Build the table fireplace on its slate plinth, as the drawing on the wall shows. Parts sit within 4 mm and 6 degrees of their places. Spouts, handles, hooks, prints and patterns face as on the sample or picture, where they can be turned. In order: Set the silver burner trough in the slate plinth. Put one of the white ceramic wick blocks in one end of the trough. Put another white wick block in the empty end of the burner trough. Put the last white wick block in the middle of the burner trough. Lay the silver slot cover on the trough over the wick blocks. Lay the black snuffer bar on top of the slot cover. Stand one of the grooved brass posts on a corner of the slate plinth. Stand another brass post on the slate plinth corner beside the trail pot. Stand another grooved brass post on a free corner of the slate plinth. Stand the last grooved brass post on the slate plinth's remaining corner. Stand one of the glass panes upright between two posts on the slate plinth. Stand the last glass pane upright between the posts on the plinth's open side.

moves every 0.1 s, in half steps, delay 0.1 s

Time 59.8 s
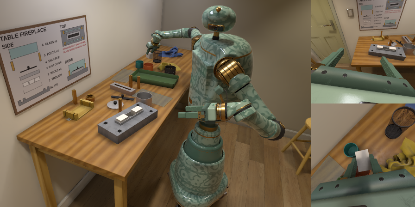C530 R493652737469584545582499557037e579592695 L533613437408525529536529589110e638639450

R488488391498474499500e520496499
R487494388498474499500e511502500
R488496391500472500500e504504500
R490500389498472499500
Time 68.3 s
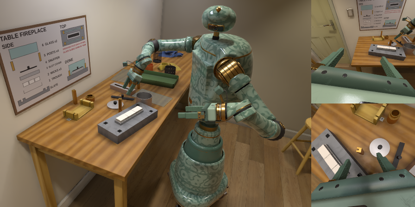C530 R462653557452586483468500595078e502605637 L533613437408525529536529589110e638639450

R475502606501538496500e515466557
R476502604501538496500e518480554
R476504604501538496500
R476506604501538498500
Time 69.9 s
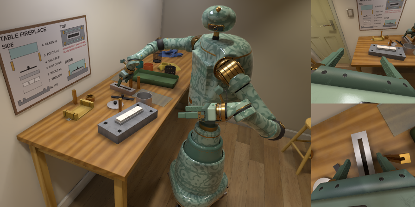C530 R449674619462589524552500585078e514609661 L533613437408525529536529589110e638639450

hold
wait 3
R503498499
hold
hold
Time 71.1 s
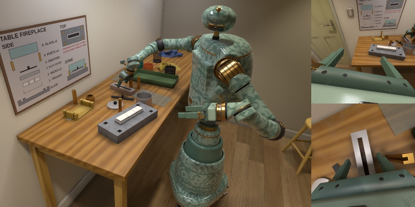C530 R449678619462589524552500586078e514611661 L533613437408525529536529589110e638639450

R500526500e496496494
R500516500e497498497
R500508500
hold
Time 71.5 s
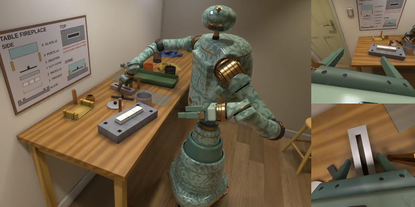C530 R449682619462589524552500585078e514611660 L533613437408525529536529589110e638639450

hold
hold
R502500501500500500468
hold
hold
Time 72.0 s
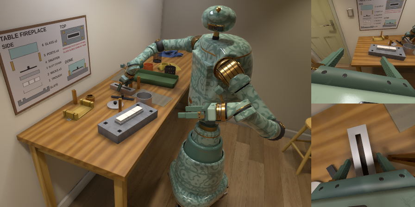C530 R449683620462589524552500585060e514611660 L533613437408525529536529589110e638639450

R500498500
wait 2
R500490500499498502490
R500474500
R500452494500492500500
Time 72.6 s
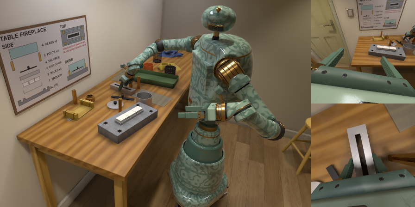C530 R449683620461589523551500586054e514611660 L533613437408525529536529589110e638639450

R503430486500480500500
R506418472500472500500
R511418453500468500500
R515424431502464501500
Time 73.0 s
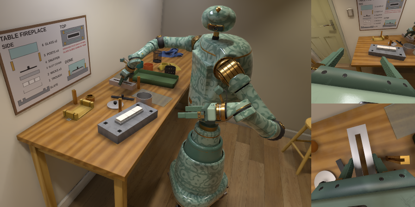C530 R450667615458589516536500593054e514603663 L533613437408525529536529589110e638639450

R519436415502464501500
R521452405500464500500
R522464402500464500500e474482460
R526474398499464502500e474484456
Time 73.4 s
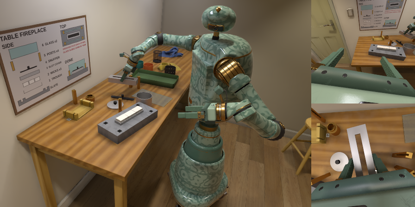C530 R453656599455589506513499599054e511599659 L533613437408525529536529589110e638639450

R526482397497464501500e475492452
R526488397498464499500e475498448
R524492396500464500500e475500441
R526494397500462500500e477502438
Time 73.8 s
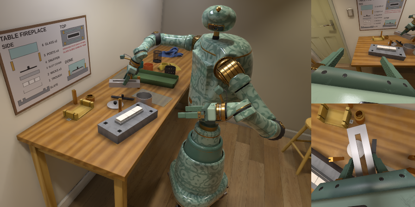C530 R458652576456589493485500599054e505597648 L533613437408525529536529589110e638639450

R526494397499462502500e481504437
R526498397499464502500e484504436
R528500397500464500500
R528502397500464500500
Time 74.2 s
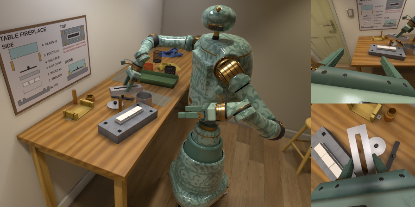C530 R464652550460589480454499589054e500598629 L533613437408525529536529589110e638639450

R527502399497464501500
R527504401498466499500
R525506405500466500500
R524512415499470502500
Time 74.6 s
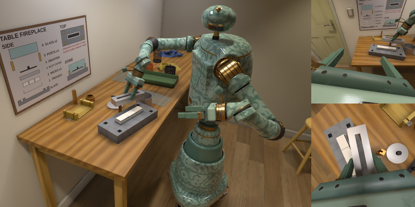C530 R469654530466590471434500575054e499599617 L533613437408525529536529589110e638639450

R518520434497474501500
R513524460498482499500
R506526485
R501522498499498502500
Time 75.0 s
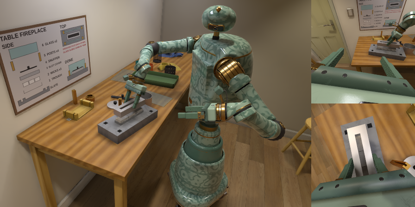C530 R473658515473589465421500561054e500603605 L533613436408525529536529589110e638639450

hold
R501498503500500500500
hold
hold
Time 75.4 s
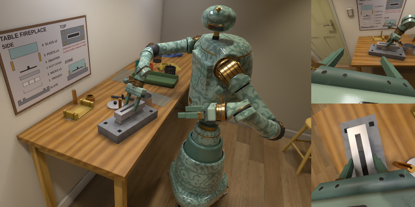C530 R473661514473589464420499560054e500605605 L533613437408525529536529589110e638639450

R497500501
R496504500498502499500
R497504501
R499502502
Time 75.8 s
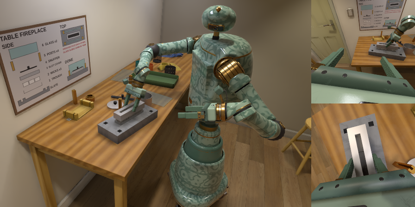C530 R473663514473589464420500561054e500606605 L533613436408525529536529589110e638639450

R502502501
R502502501
R502502501
R502504501
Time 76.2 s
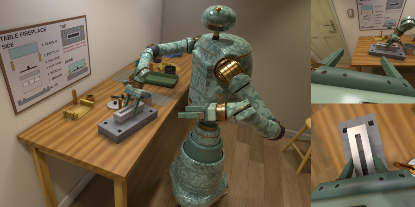C530 R473664514473589464421500561054e500607605 L533613436408525529536529589110e638639450

R502512501
R501516503
R501516503
R502516501
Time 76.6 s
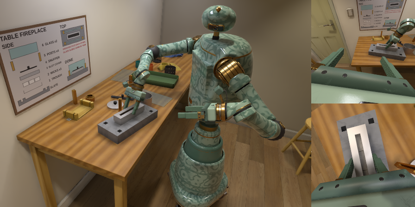C530 R473668514473589464421500561054e501609605 L533613437408525529536529589110e638639450

R502510501
R500504500
hold
hold
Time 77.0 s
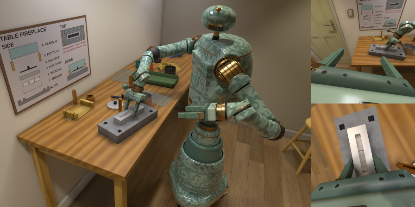C530 R473670514473589464421500561054e501610604 L533613437408525529536529589110e638639450

R502500501500500500518
hold
hold
hold
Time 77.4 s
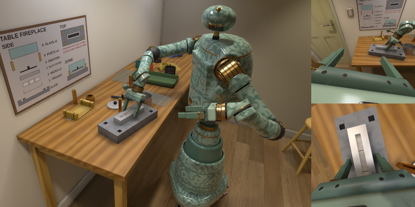C530 R473670514473589464421500561072e501610604 L533613437408525529536529589110e638639450

R499498502
R500486500
R500470500
R500450500
R500438506500502500500
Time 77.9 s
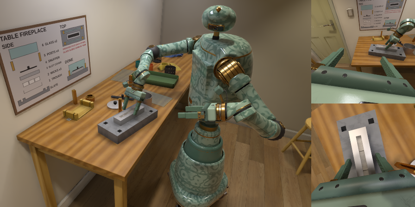C530 R472663514473589464421500561072e500607605 L533613437408525529536529589110e638639450

R492454538500508500500
R480478569500514500500
R475492589500516500500
R474496597500518500500
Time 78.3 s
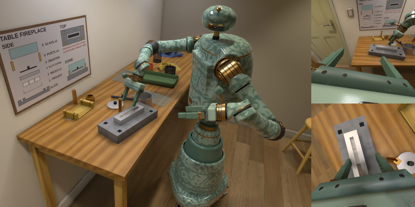C530 R469657527469589466426500568072e499602617 L533613437408525529536529589110e638639450

R473498599501520498500
R473500599501520498500
R473500599500518500500
R473500599502518501500
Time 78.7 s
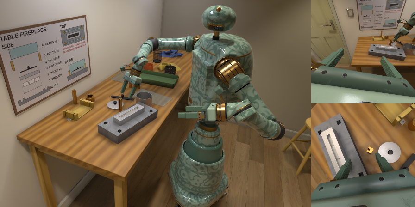C530 R463657549465589471437500578072e501602635 L533613437408525529536529589110e638639450

R474502597502520501500
R474506597500520500500
R474512597500520500500
R475518595500518500500
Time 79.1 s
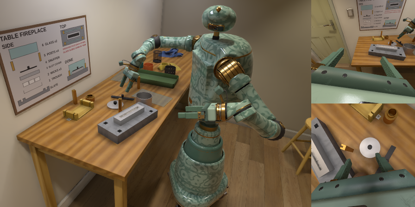C530 R457658571461589477450500586072e507602650 L533613437408525529536529589110e638639450

R477530590503518499500
R480540576503518499500
R487548553500516500500
R491548531499512502500
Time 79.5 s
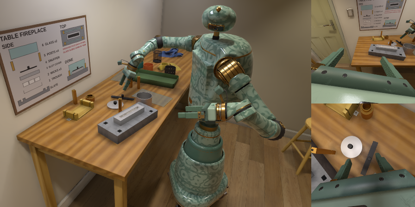C530 R453667587458589482461500592072e512606659 L533613437408525529536529589110e638639450

R496542516
R500532504500502500500
R500516500
hold
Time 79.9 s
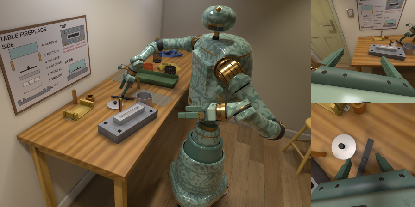C530 R452674589458589484464500593072e513609659 L533613437408525529536529589110e638639450

hold
hold
R502512501502500501468
R502526501
R500536500
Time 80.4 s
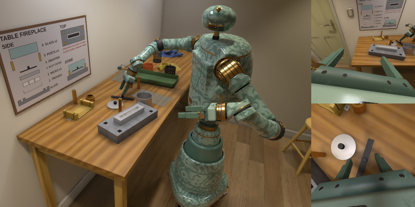C530 R452675589458589484464499593051e513610658 L533613437408525529536529589110e638639450

R500536500
R501530498e498510493
R502522501
R502510501
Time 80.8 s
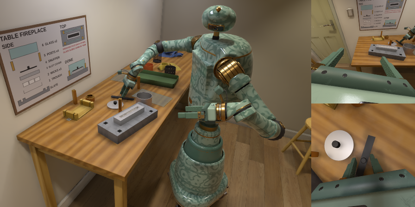C530 R452683589458589484464499593040e512613657 L533613437408525529536529589110e638639450

hold
hold
R500498500500500500469
hold
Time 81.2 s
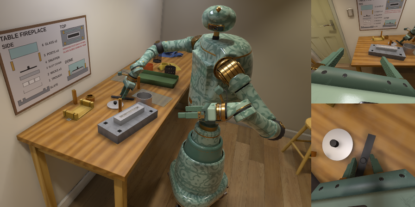C530 R452684589457589484464499593040e512614657 L533613437408525529536529589110e638639450

hold
hold
R500496500
R500484500
R501466498500496500500
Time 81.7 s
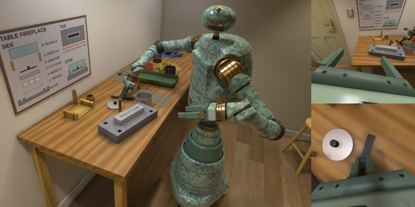C530 R452684589458589484464499593016e512613657 L533613437408525529536529589110e638639450

R502444494500488500500
R505426487500478500500
R508416473500472500500
R512414457500468500500
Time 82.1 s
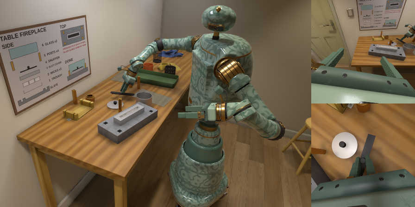C530 R453670587460589480453499588016e512606659 L533613437408525529536529589110e638639450

R517422438500466500500
R523436423500466500500
R525452411500466500500
R525466405500466500500
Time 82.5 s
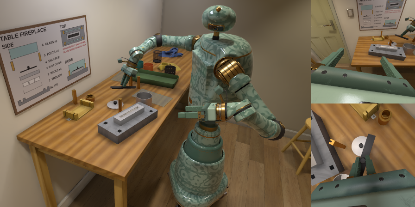C530 R456656575465589471434499575016e509600655 L533613437408525529536529589110e638639450

R527478401500468500500e472488438
R529488400497468501500e474492433
R529494402497466501500
R529498402500466500500
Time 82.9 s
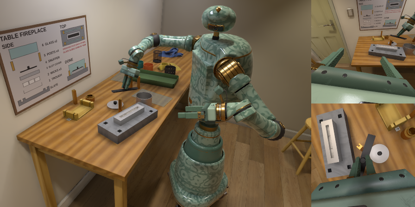C530 R463651550475589462416499554016e501598637 L533613437408525529536529589110e638639450

R529502400500468500500
R529504402499468502500
R528508408497468501500
R525512416498470499500
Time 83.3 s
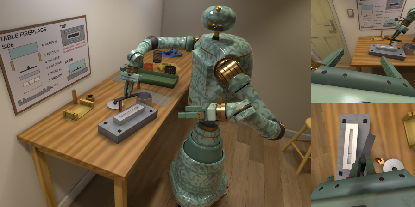C530 R468652531484589458406499533016e499599623 L533613437408525529536529589110e638639450

R520518431500476500500
R515526450499480502500
R509530476
R502526494500496500500
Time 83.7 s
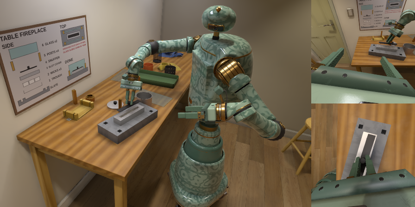C530 R473656515493589456401499514016e499602608 L533613436408525529536529589110e638639450

R500514500
hold
hold
R501498503
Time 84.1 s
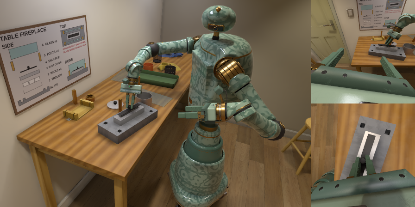C530 R473660514494589455401499512016e500604606 L533613436408525529536529589110e638639450

hold
R501502503498502499500
R501506503
hold
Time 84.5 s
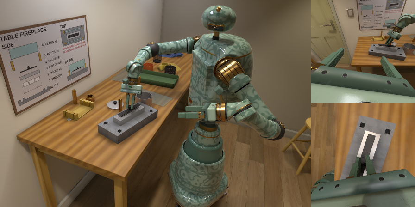C530 R473661514494589455401500513016e500605607 L533613437408525529536529589110e638639450

R502502501
R502502501
R500504500
R500506500
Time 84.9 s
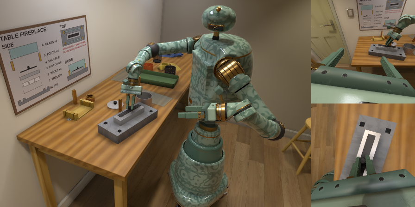C530 R473662514494589455401500513016e500606607 L533613437408525529536529589110e638639450

R502506501
R502504501
R500504500
hold
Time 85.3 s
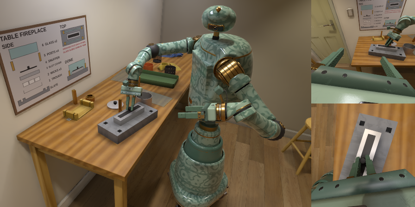C530 R473663514494589455401500513016e500606607 L533613437408525529536529589110e638639450

hold
R501498503
hold
R502498501498500499527
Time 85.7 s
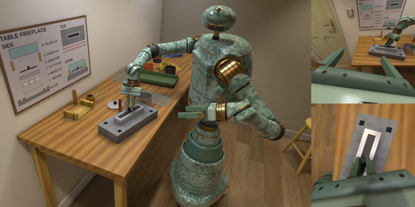C530 R473664514494589455401500513016e500607607 L533613437408525529536529589110e638639450

hold
R500500500
hold
R500498500
R502486501
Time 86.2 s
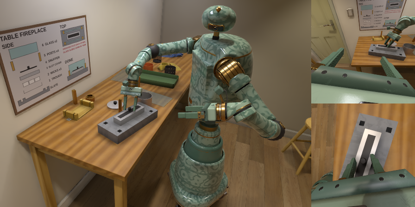C530 R473664514494589454401500513043e500607607 L533613437408525529536529589110e638639450

R500470504
R492456516502498501500
R482452532502494501500
R467466558500492500500
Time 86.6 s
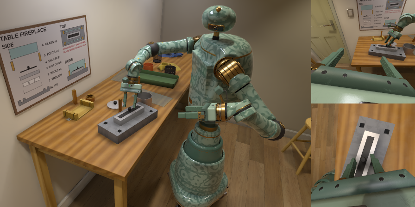C530 R472656516494589455401500512043e499602610 L533613436408525529536529589110e638639450

R453484579500490500500
R449494585500488500500
R452498582500490500500
R461502571500492500500
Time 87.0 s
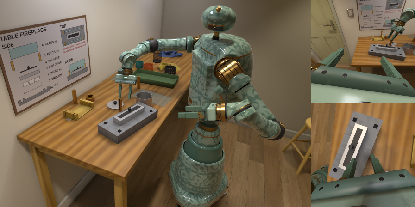C530 R463653531497589454400499505043e499600620 L533613437408525529536529589110e638639450

R468506556500492500500
R481516533
R493522512
R499516502
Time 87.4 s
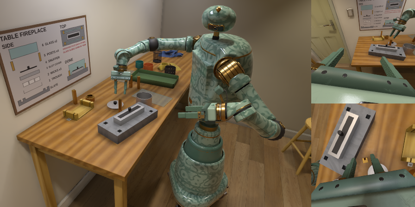C530 R456656543500589454400500499043e500602627 L533613437408525529536529589110e638639450

hold
hold
hold
R500514500501500498500
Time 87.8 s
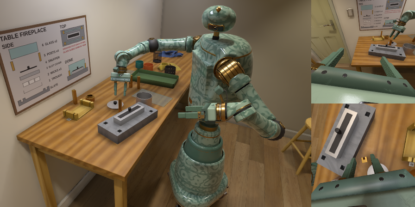C530 R456657543500589454400499500043e500602627 L533613437408525529536529589110e638639450

R500528500
R500536500
R500538500
R500534500
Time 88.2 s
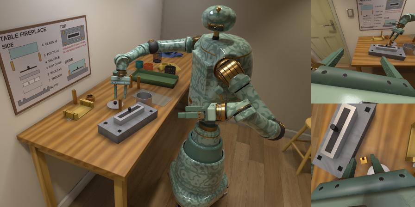C530 R456665543501589454400500499043e500607625 L533613437408525529536529589110e638639450

R500522500502500501500
R502510501
R502502501500500500500
hold
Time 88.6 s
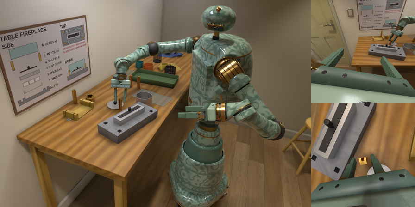C530 R456668543501589455400500499043e500608625 L533613437408525529536529589110e638639450

hold
R500500500500500500467
hold
hold
hold
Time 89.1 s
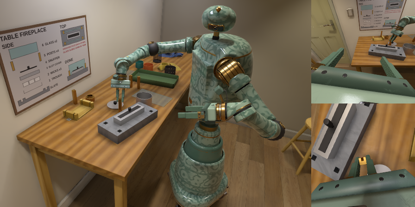C530 R456668543501589455400500499018e500608624 L533613437408525529536529589110e638639450

R500490500
R500472500500502500500
R503448499500508500500
R507424498500516500500
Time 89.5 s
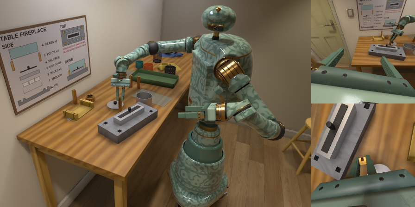C530 R456664543500589455400500501018e500607625 L533613437408525529536529589110e638639450

R519410496500524500500
R534406494500528500500
R554416488500528500500
R573434483500528500500
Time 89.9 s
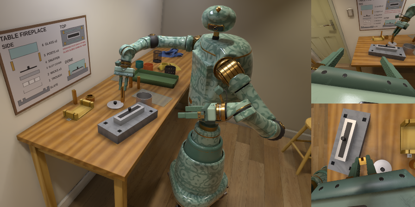C530 R461645542491589456402500520018e500597630 L533613437408525529536529589110e638639450

R589456480498528499500
R598476479498528499500
R600492478500528500500
R601502476501528498500
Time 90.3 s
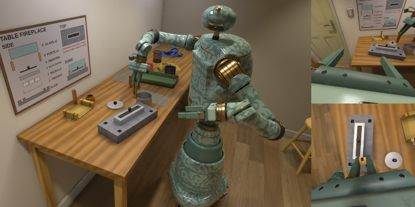C530 R484637537480589459410499543018e500589631 L533613437408525529536529589110e638639450

R596514478501526498500
R586526481500526500500
R563538487498520499500
R528550494499510497500
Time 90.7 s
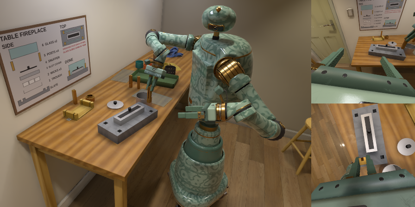C530 R501642533473589463418499557018e499588624 L533613437408525529536529589110e638639450

R507552498501504498500
R502542501
R501526503
hold
